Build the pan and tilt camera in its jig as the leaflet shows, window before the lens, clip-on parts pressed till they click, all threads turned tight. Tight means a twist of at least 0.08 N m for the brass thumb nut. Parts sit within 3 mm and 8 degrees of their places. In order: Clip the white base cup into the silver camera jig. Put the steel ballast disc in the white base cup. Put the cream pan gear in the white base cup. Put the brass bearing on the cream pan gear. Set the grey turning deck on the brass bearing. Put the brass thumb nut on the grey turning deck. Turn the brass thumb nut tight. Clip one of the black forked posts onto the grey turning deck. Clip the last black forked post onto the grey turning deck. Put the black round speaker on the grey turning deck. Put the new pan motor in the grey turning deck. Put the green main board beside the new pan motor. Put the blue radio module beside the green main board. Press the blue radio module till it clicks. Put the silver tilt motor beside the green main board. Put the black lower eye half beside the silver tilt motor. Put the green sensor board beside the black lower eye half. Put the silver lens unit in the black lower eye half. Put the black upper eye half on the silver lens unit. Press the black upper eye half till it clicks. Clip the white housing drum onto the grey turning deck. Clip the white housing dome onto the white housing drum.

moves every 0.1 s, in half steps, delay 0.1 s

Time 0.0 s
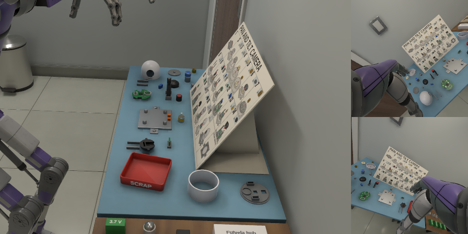C533 R453575476500600500599500483096t515488623i521606624m504606625r487607622e434533405 L469584552500600500401500517096t515512623i521394624m504394625r487393622e411577609

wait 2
R496504503503500504500
R491510508508502511500
R483516511513502518500e501508494
R478522516518504523500e500510490
R469524521523506531500e502514488
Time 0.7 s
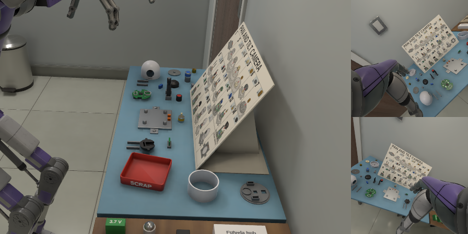C533 R449579479489599508598512482096t515488623i521606624m504606625r487607622e434534404 L469584552500600500401500517096t515512623i521394624m504394625r487393622e411577609

R462524526528510538500e504520485
R454522532534514545500e503524481
R449516539539518554500e505530479
R442504544542522562500e504534477
R443488548545526568500e502534477
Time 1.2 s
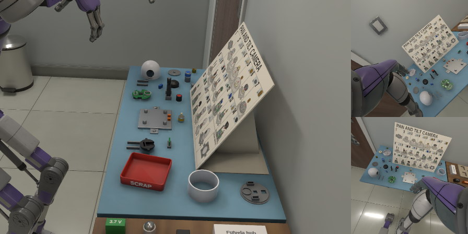C533 R435582489453579541580557481096t515488623i521606624m504606625r487607622e435541399 L469584552500600500401500517096t515512623i521394624m504394625r487393622e411577609

R445472551547534576500e502538473
R456450554550540585500e500540472
R474432553549546591500e500544474
R498414549548552600500e499552470
R526404538547558606500e495554468
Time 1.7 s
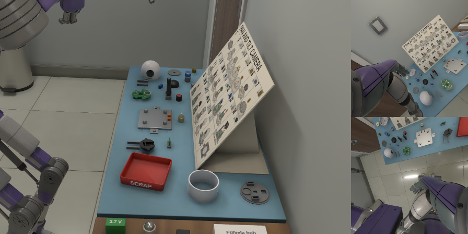C533 R425569503440517578521598494096t515488623i521606624m504606625r487607622e436549394 L469584552500600500401500517096t515512623i521394624m504394625r487393622e411577609

R561400527545562614500e493556469
R597404509544564623500e489556469
R632418489543566629500e486558466
R660440462541570631500e476552461
R668466435540570623500e467546459
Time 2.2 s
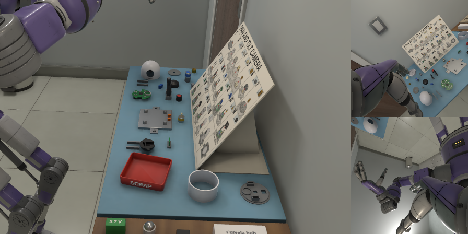C533 R456541505524452585432554550096t515488623i521606624m504606625r487607622e432564384 L469583552500600500401500517096t515512623i521394624m504394625r487393622e411577609

R662490409536572612500
R644510388534572600500
R618528376531568590500
R598548367530568586500
R581562363530566584500e452524467
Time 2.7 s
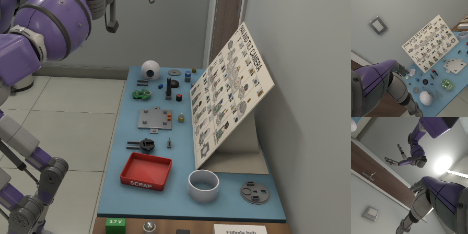C533 R491545478590485540457484589096t515488623i521606624m504606625r487607622e423570375 L469584552500600500401500517096t515512623i521394624m504394625r487393622e411577609

R562572369531562582500e462528476
R549580375535558581500e471528484
R535580387537556577500e482530491
R522584397538554575500e489532496
R506582410536550571500e494530499
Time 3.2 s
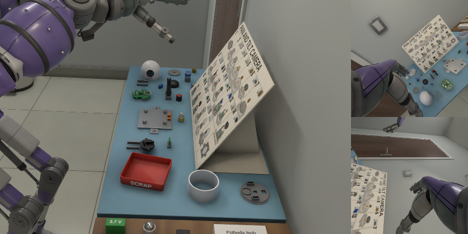C533 R504567445588548496530452582096t515488623i521606624m504606625r487607622e414577369 L469584552500600500401500517096t515512623i521394624m504394625r487393622e411577609

R493580418535548567500e494530499
R480578426533546564500e496528503
R472572438528540558500e496526503
R465564447523536555500e496524501
R460556456520532547500e496520501
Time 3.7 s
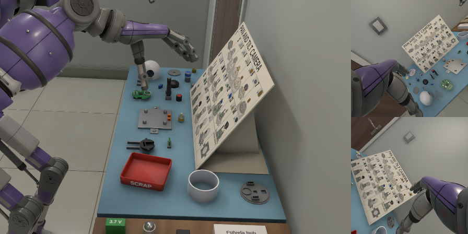C533 R499588426544589491581465547096t515488623i521606624m504606625r487607622e412584369 L469583552500600500401500517096t515512623i521394624m504394625r487393622e411577609

R457548462517530544500e494516499
R461540470514524538500e496518503
R464534475511520533500e499516504
R471526482508516527500e498508500
R475518486505512521500e498506500
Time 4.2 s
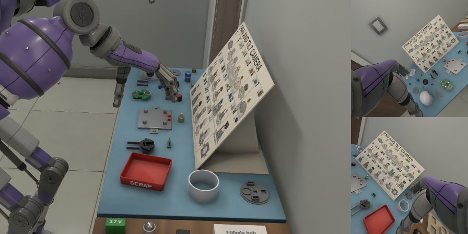C533 R487600418510600498597491523096t515488623i521606624m504606625r487607622e410589369 L469584552500600500401500517096t515512623i521394624m504394625r487393622e411577609

R482512491505508515500e500506502
R489508494501506508500
hold
R500500500500500500500
hold
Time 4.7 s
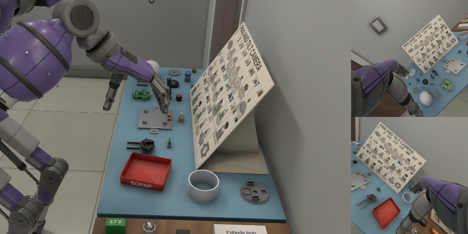C533 R483602416500600500598500517096t515488623i521606624m504606625r487607622e409590369 L469584552500600500401500517096t515512623i521394624m504394625r487393622e411577609

hold
E501502
E507519
E517548
E527579
E532595
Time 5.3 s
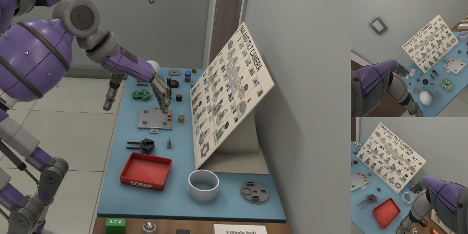C533 R484602416500600500598500518096t515488623i521606624m504606625r487607622e409590369 L469584552500600500401500517096t515512623i521394624m504394625r487393622e411577609

E530589
E521562
hold
hold
hold
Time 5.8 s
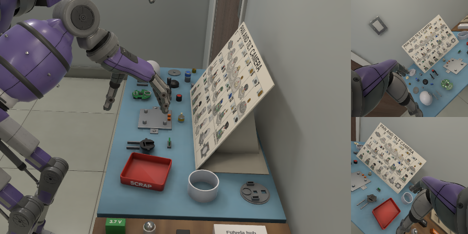C533 R484602416500600500598500518096t515488623i521606624m504606625r487607622e409590369 L469584552500600500401500517096t515512623i521394624m504394625r487393622e411577609

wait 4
Lr500501500
Li501500500m501500500r500518501
Li502500500r501547490
Li502500500m502500500r502562461
Lr502542450
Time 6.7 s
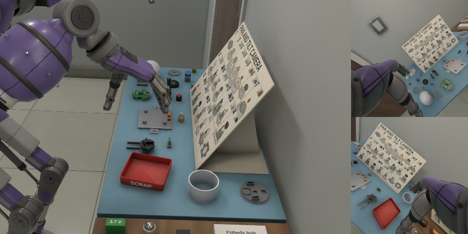C533 R484602416500600500598500518096t515488623i521606624m504606625r487607622e409590369 L469584552500600500401500517096t515512623i523395624m505394625r488430617e411577609

Lr502516458
hold
hold
L510508500t500498501i500505501m500502500
L522518500t500496501i500508501m500505500
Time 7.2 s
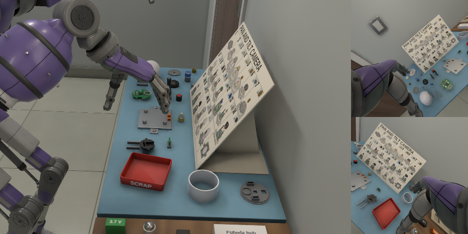C533 R484602416500600500598500518096t515488623i521606624m504606625r487607622e409590369 L470584552500600500401500517096t515512623i523396625m506394625r490460566e411577609

L540530500500498500500t500496501m500505500
L554540500t500493501m500505500
L568552500t500497501m500501500
L578560500500498498500t500487503i500506501m500506501r500500499
L582564500t500501500i501500500m500502500r499500500
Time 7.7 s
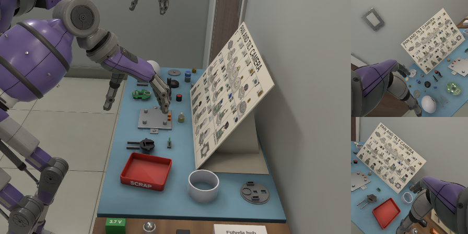C533 R484602416500600500598500518096t515488623i521606624m504606625r487607622e409590369 L485595552499600500401499516085t515503626i523404626m506401626r490460566e412570609

L582564500500496498500t500499500i500502500m500503500
L582562500t500485501i500508501m500509500r500500498
L582562500t500501499i500498500m500499500r501500500e552436466
L582562500498498498500t500494501i500502501m500504500r500500499e562454460
R500500500 L582562500498496498500t500510498i500494499m500495500r500500501e568468456
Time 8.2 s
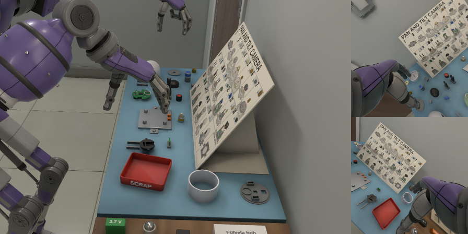C533 R484602416500600500598500518096t515488623i521606624m504606625r487607622e409590369 L504610552499600501401499514075t515496626i524407626m506406626r490460565e420553603

L582562500e572480452
L584562498e576494450
L584562498500498498500
L584562500500496496500
L584562500
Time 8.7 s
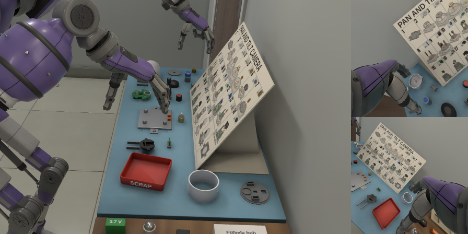C533 R484602416500600500598500518096t515488623i521606624m504606625r487607622e409590369 L527628552499600500401499511086t515504625i524403625m506403626r490460566e443549588

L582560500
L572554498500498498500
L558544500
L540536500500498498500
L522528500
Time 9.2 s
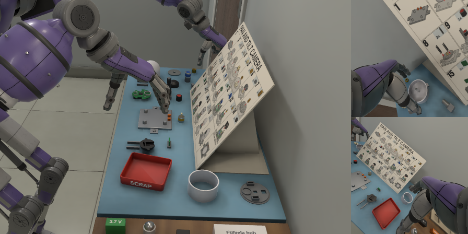C533 R484602416500600500598500518096t515488623i521606624m504606625r487607622e409590369 L542640552499600500401499510086t515504625i523403625m506403626r490460566e454557578

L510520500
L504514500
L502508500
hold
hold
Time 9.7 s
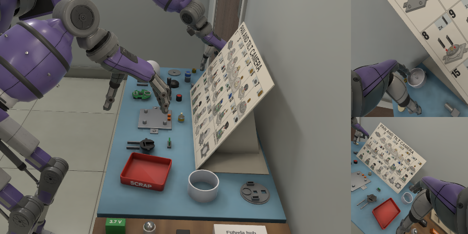C533 R484602416500600500598500518096t515488623i521606624m504606625r487607622e409590369 L544644552500600500400500510086t515504625i523403625m506403626r490460566e457561575

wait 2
L502490498t500498500i500501500
L506482498500504500500t500487502i500506501m500506500r500500499
L514482492498510500500t500499500i500502500m500501500r500500501
L524492488500518500500t500493501i500504501m500503500r500499500
L536496484500524500500t501476499i499512501m500511499r500499498
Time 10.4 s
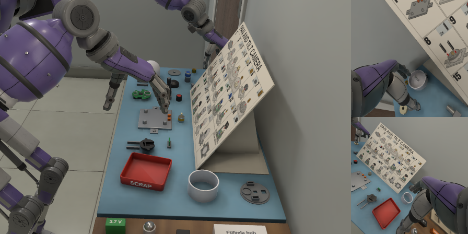C533 R483602416500600500598500518096t515488623i521606624m504606625r487607622e409590369 L546641551500600500401500514077t515498626i523406626m506406626r490460566e458563575

L540498482500528500500t500503499i500498499m500500499r500501500
L536502484500526500500t500492499i500505499m500506499r500501499
L528504486500522500500t499515498i501493499m500494500r500500501
L518508490500514500500t500510499
L512510494500510498500r500500501
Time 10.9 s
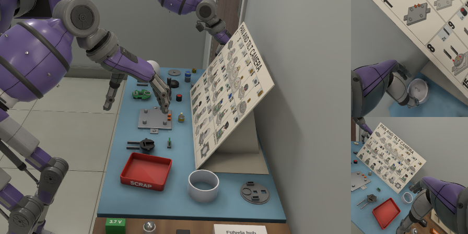C533 R484602416500600500598500518096t515488623i521606624m504606625r487607622e409590369 L555641547499600500406499535069t515493625i524409626m506409625r490460565e463574567

L506512498
L502512500
hold
hold
hold
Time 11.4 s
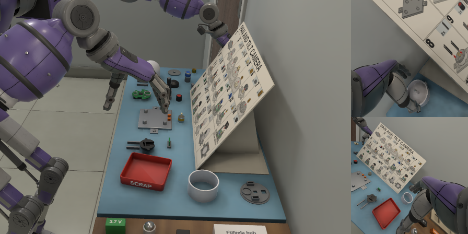C533 R484602416500600500598500518096t515488623i521606624m504606625r487607622e409590369 L556644546500600500407500538079t515500625i524406626m506406625r490460566e463576566

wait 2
L500510500
L500520500
L500530498
L500530498
L500526498
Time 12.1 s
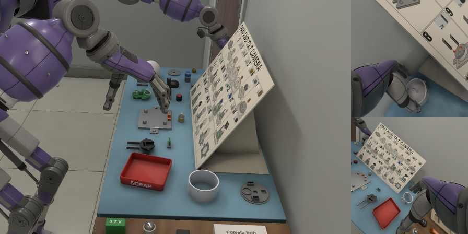C533 R484602416500600500598500518096t515488623i521606624m504606625r487607622e409590369 L556647546500600500407500538079t515500625i524406626m506406625r490460566e464578565

L500518500
L500514500
L500508500
hold
hold
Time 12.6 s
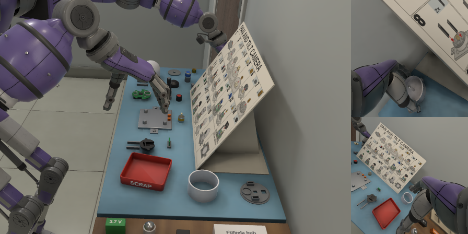C533 R484602416500600500598500518096t515488623i521606624m504606625r487607622e409590369 L556652546500600500407500538079t515500625i524406626m506406625r490460566e464582563

Lt500498500i500502500m500503500
Lt500496500i500504500m500505500
Lm500505500
Lt500496500i500504500m500505500
Lt500496500i500504500m500505500
Lt500501500i500504500m501500500
Lt499500500i500499500m501500500
